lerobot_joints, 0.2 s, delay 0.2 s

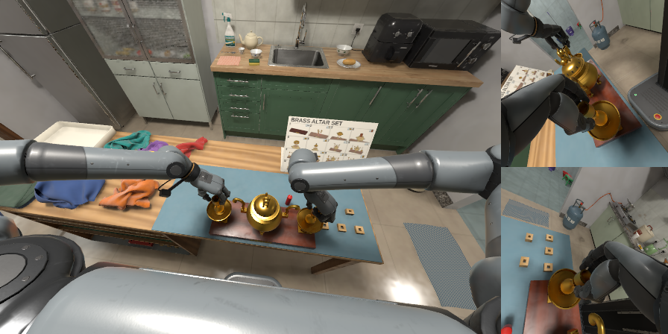R joints 72 58 -94 125 89 -100 -153, 381 -197 207, -1 1 -100, -56 -83 0, 32, tips 17 22 124, 26 71 125, 6 70 125, -13 40 67. L joints 61 87 -89 132 103 -33 -47, 385 170 206, -2 1 -100, -2 100 1, 31, tips 17 -23 124, 26 -71 125, 6 -70 125, -13 -40 66. Torso joints 802. Base. Camera 123 9 769, 60 7 -80, 11 -99 0
{"right_j1.pos": 72.4, "right_j2.pos": 58.0, "right_j3.pos": -94.3, "right_j4.pos": 124.9, "right_j5.pos": 89.3, "right_j6.pos": -100.1, "right_j7.pos": -152.6, "right_grip.pos": 33, "right_thumb_x.pos": 16.5, "right_thumb_y.pos": 22.2, "right_thumb_z.pos": 123.6, "right_index_x.pos": 25.7, "right_index_y.pos": 71.0, "right_index_z.pos": 124.7, "right_middle_x.pos": 5.6, "right_middle_y.pos": 70.4, "right_middle_z.pos": 124.9, "right_ring_x.pos": -13.1, "right_ring_y.pos": 40.3, "right_ring_z.pos": 66.6, "left_j1.pos": 61.3, "left_j2.pos": 86.7, "left_j3.pos": -89.1, "left_j4.pos": 132.5, "left_j5.pos": 102.5, "left_j6.pos": -33.0, "left_j7.pos": -46.7, "left_grip.pos": 32, "left_thumb_x.pos": 16.6, "left_thumb_y.pos": -23.2, "left_thumb_z.pos": 124.0, "left_index_x.pos": 25.7, "left_index_y.pos": -71.3, "left_index_z.pos": 124.7, "left_middle_x.pos": 5.6, "left_middle_y.pos": -70.3, "left_middle_z.pos": 125.0, "left_ring_x.pos": -13.1, "left_ring_y.pos": -40.3, "left_ring_z.pos": 66.5, "t1.pos": 802.3, "forward.pos": 0.0, "left.pos": 0.0, "turn_left.pos": 0.0}

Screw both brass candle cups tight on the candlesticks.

{"right_j1.pos": 72.6, "right_j2.pos": 57.6, "right_j3.pos": -95.2, "right_j4.pos": 126.0, "right_j5.pos": 87.1, "right_j6.pos": -100.7, "right_j7.pos": -154.0, "right_grip.pos": 11, "right_thumb_x.pos": 16.5, "right_thumb_y.pos": 29.3, "right_thumb_z.pos": 123.7, "right_index_x.pos": 24.4, "right_index_y.pos": 63.1, "right_index_z.pos": 124.8, "right_middle_x.pos": 5.6, "right_middle_y.pos": 66.1, "right_middle_z.pos": 125.1, "right_ring_x.pos": -13.3, "right_ring_y.pos": 40.8, "right_ring_z.pos": 66.3, "left_j1.pos": 60.7, "left_j2.pos": 87.9, "left_j3.pos": -90.1, "left_j4.pos": 134.0, "left_j5.pos": 98.9, "left_j6.pos": -29.9, "left_j7.pos": -42.1, "left_grip.pos": 11, "left_thumb_x.pos": 16.6, "left_thumb_y.pos": -26.6, "left_thumb_z.pos": 123.1, "left_index_x.pos": 25.5, "left_index_y.pos": -67.4, "left_index_z.pos": 124.8, "left_middle_x.pos": 5.6, "left_middle_y.pos": -65.5, "left_middle_z.pos": 124.4, "left_ring_x.pos": -13.3, "left_ring_y.pos": -39.9, "left_ring_z.pos": 66.1, "t1.pos": 802.4, "forward.pos": 0.0, "left.pos": 0.0, "turn_left.pos": 0.0}
